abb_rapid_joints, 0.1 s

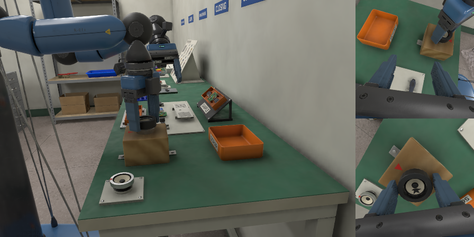R joints -41 32 60 0 -92 40, 491 140 96, 1 0 -100, -2 100 0, 66. L joints 40 -5 114 46 -98 108, 442 311 178, 52 -49 -70, -69 -72 0, 67. Torso joints 768. Camera 916 -328 305, -54 78 -31, 83 56 -4
T_ROB_R: MoveAbsJ [-41.0,31.9,60.3,-0.2,-92.0,40.1], vmax, fine, tool0;
T_ROB_R: g_MoveTo 66.4;
T_ROB_L: MoveAbsJ [39.8,-4.7,113.5,45.8,-98.4,107.9], vmax, fine, tool0;
T_ROB_L: g_MoveTo 67.1;
Set_torso [768.0];

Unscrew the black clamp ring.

T_ROB_R: MoveAbsJ [-40.9,32.2,60.1,0.0,-92.1,67.5], vmax, fine, tool0;
